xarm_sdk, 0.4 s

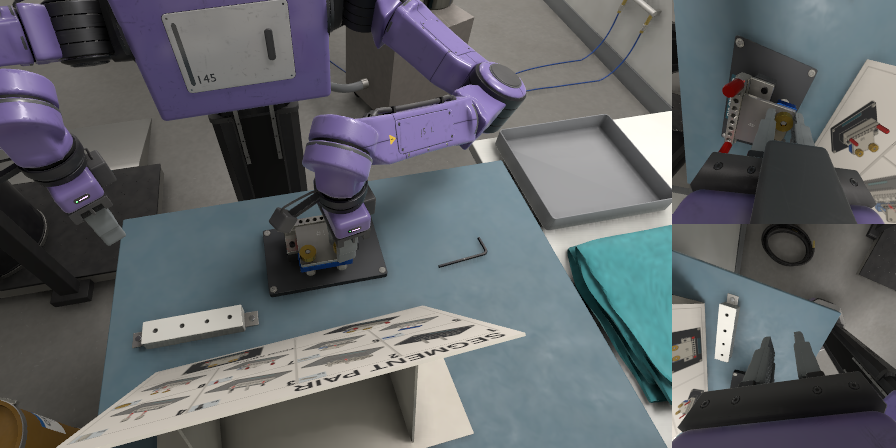R 400 -222 1043, 0 0 -100, -88 -48 0, 30. L 466 112 977, 0 0 -100, 99 16 0, 25. Base. Camera 817 40 1537, -57 10 -81, 21 98 -2
right.set_servo_cartesian([399.6, -222.5, 1042.8, 179.9, -0.2, -61.6])
right.set_gripper_position(268)
left.set_servo_cartesian([466.2, 112.3, 977.1, -179.8, -0.1, 99.1])
left.set_gripper_position(230)
base.move(0.0, 0.0, 0.0)

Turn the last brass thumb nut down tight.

right.set_servo_cartesian([399.7, -222.1, 1042.7, 179.9, -0.2, -61.6])
left.set_servo_cartesian([466.3, 112.3, 977.9, -179.8, 0.0, 85.9])
left.set_gripper_position(365)
